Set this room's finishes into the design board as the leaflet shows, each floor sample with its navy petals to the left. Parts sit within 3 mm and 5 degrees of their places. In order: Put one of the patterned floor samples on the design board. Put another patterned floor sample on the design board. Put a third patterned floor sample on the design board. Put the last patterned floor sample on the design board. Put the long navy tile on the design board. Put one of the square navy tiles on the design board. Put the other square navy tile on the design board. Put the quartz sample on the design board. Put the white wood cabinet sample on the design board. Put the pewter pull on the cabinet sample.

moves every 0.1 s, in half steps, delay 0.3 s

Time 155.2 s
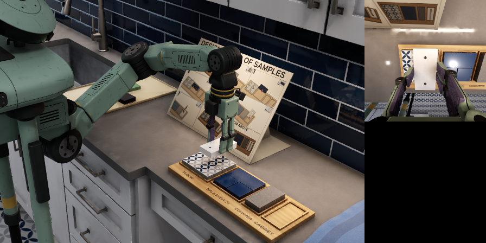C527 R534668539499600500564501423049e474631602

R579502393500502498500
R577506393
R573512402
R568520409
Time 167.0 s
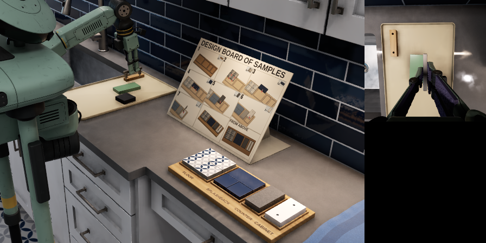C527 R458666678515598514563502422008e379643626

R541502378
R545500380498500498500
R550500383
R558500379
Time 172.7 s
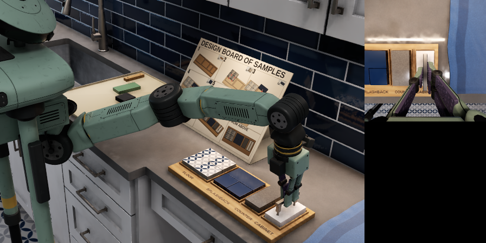C527 R571673487515598512563500422008e497637537

R500512500
R500508500
hold
hold
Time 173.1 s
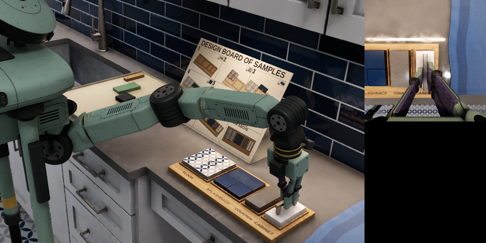C527 R571675487515598512563500422008e497638538

R500500500500500500517
hold
hold
hold
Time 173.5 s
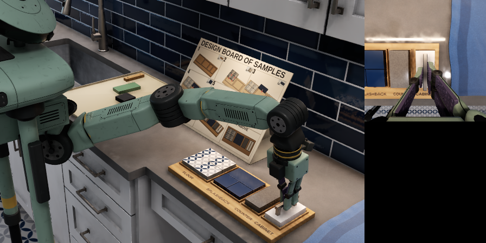C527 R571676487515598512563500422008e497638538

hold
hold
hold
hold
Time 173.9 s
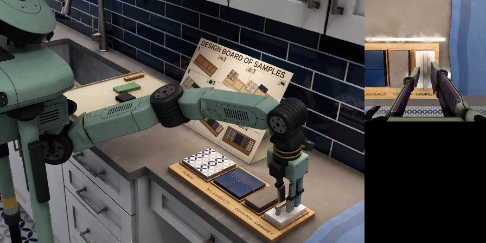C527 R571676487515598512563500422025e497638538

R500490500
R500474500
R498456500
R494446499498500502540
R480444494492500510540
R467450491485500518540
R461472490486500519540
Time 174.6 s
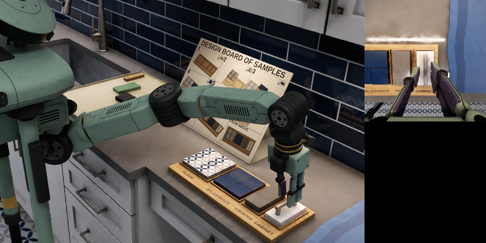C527 R571671487515598512563500422025e496636536

R461490490487500517540
R468498493492500510539
R479500496
R489500498
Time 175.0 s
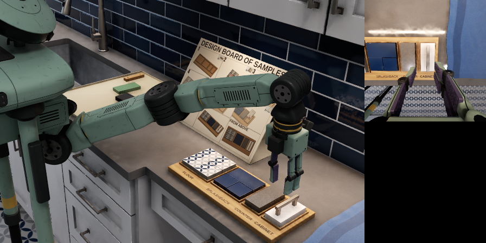C527 R565661485504600503563500422046e494633532

hold
hold
hold
hold
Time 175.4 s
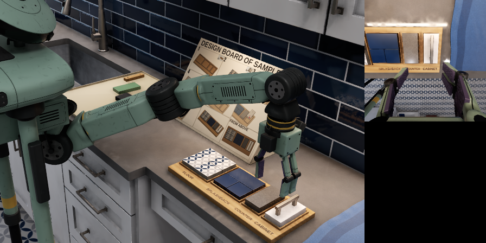C527 R560661484500600500563500422082e495633537

hold
hold
hold
hold
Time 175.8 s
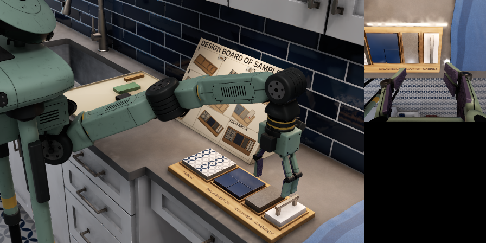C527 R560661484500600500563500422085e495633537

hold
hold
hold
hold
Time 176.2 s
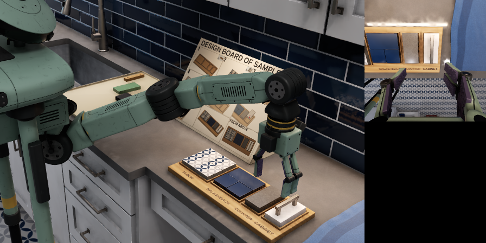C527 R560661484500600500563500422085e495633537

done
